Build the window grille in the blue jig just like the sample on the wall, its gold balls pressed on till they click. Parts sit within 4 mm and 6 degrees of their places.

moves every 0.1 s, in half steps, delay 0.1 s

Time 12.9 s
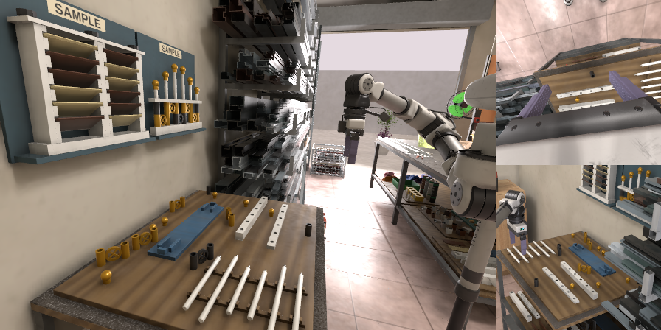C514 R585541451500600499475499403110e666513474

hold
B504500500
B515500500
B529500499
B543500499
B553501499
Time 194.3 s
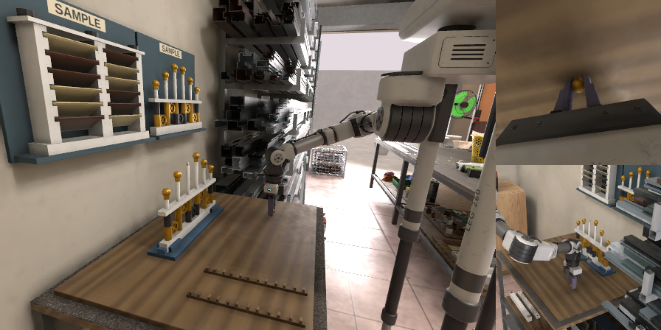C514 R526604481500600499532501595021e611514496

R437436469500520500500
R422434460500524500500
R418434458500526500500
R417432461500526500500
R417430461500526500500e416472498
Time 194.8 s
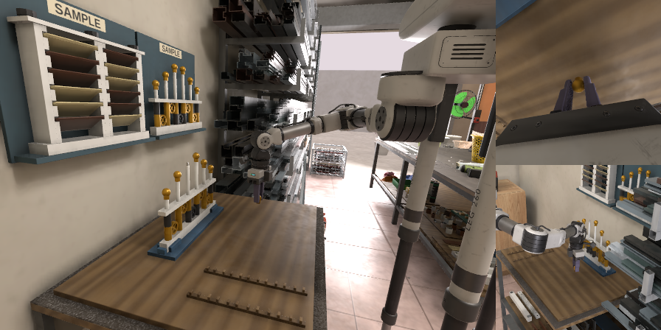C514 R511587473500600499549501587021e596509497

R418430458500526500500
R418432458500526500500
R418434458498526501500e417472482
R416432460498526501500e417464477
R417430461500526500500
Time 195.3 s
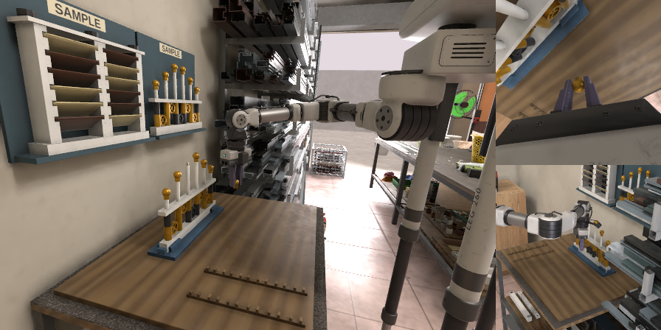C514 R489569462500600498568501573021e573501495

R418430458500526500500
R418432458500526500500
R417434461501526502500e422468457
R419434460501526502500e426464452
R423436462500524500500e426464446
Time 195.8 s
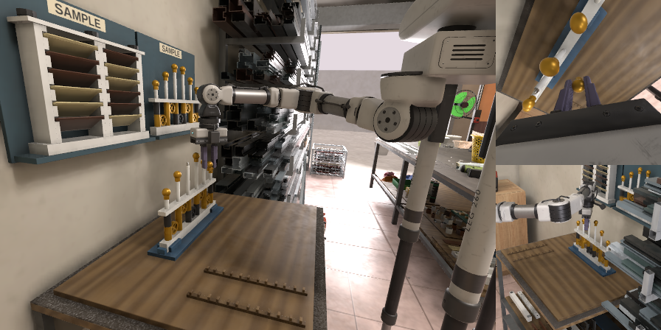C514 R468551450501600498584500555021e552493485

R438448468500520500500
R457464478501514502500
R477482490
R493494498500502500500
hold
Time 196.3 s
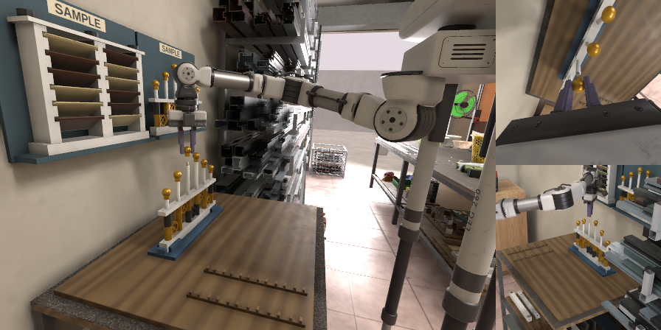C514 R454539443501600498591500541021e538487474

hold
hold
hold
R498512501
R498524501
R500528500
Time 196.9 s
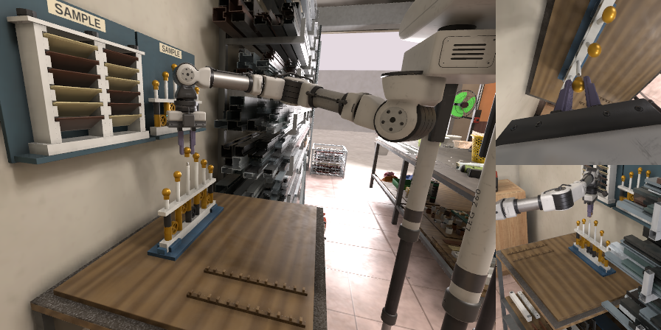C514 R454541443501600498591500541021e538488474

R502522499
R501518502
R500514503
R498510501
R500504500
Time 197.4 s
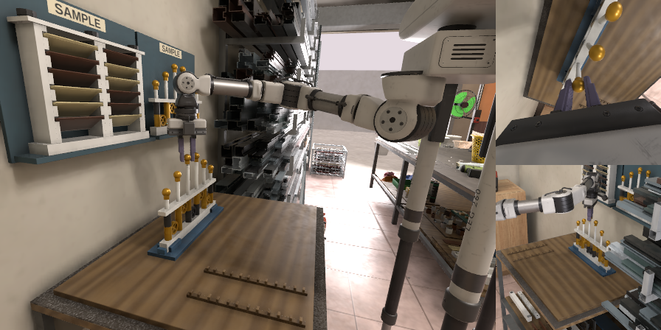C514 R454546443501600498591500541021e538491475

hold
hold
hold
R500506500
R500510500
R500514500
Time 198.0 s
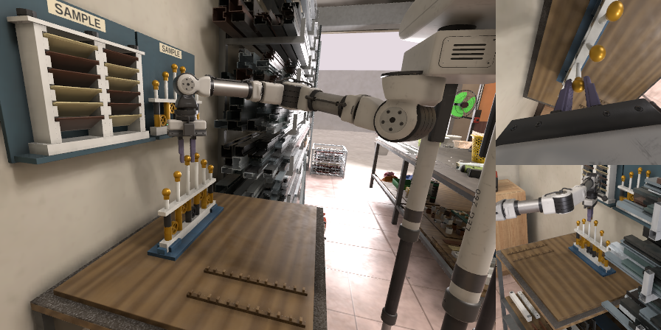C514 R454547443501600498591500541021e538491475

R500514500
R500514500
R500514500500500500500
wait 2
R500508500500500500512e504498502
R500502500500500500517e503492500
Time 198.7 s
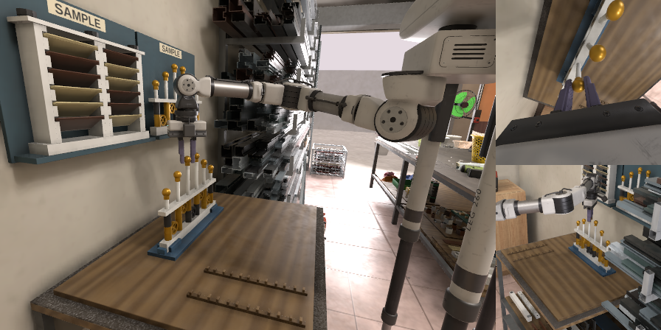C514 R454547443501600498591500541021e538492475

hold
hold
hold
R500494500
R498474501
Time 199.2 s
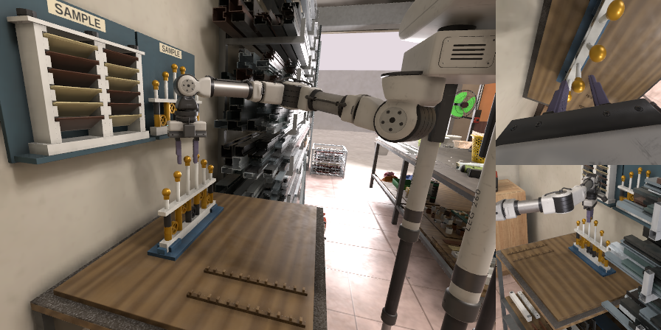C514 R454548443501600498591500541038e539491475

R502454499
R516448495
R535454490e526470513
R565464481e547470526
R590470474500500500532e564472535
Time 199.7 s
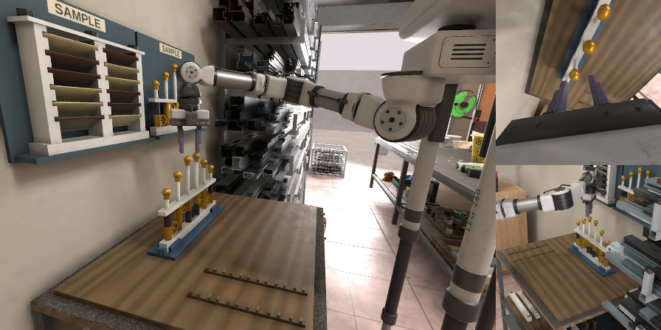C514 R456539443500600498591500541038e541486476

R604474470e571480538
R601476470e568482533
R582482475e552486523
R557486482e537488514
R529494492
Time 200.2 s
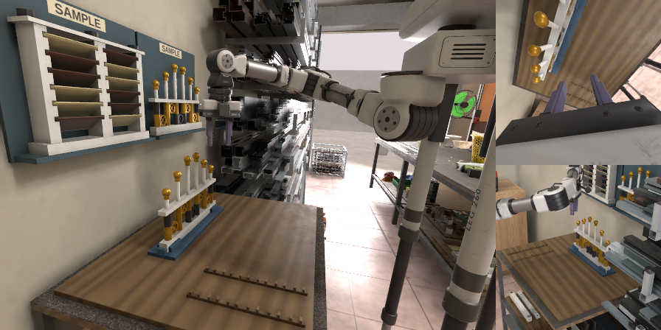C514 R480531436499600499591501541045e558480485

R509498498
hold
hold
hold
hold
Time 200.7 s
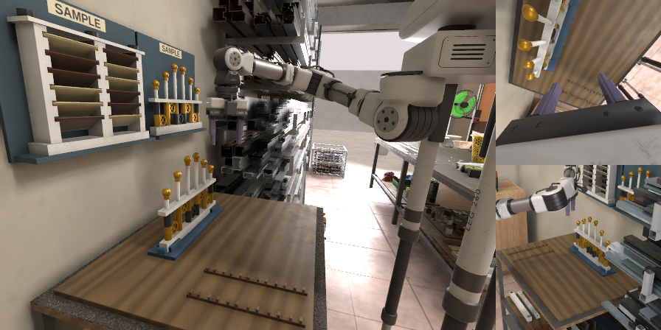C514 R485529435500600499591500541070e560479486

hold
hold
hold
hold
hold
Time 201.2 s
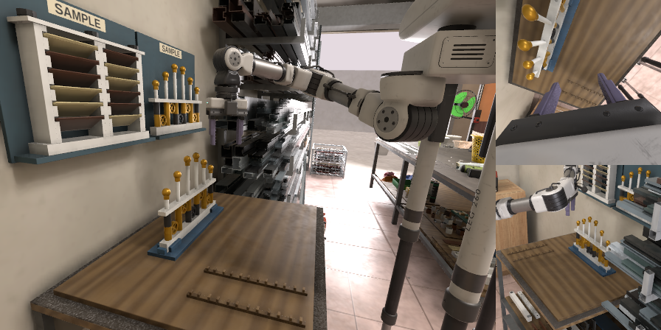C514 R485529435500600499591500541070e560479486

hold
hold
hold
hold
hold
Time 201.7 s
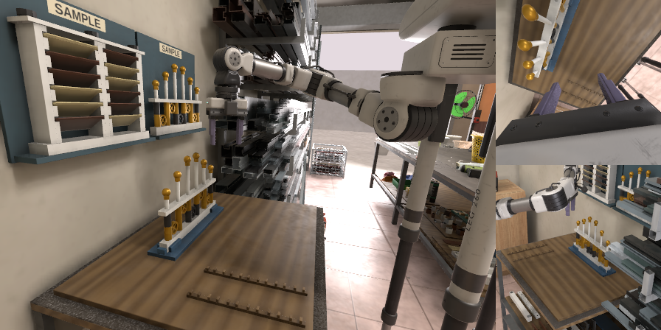C514 R485529435500600499591500541070e560479486

done
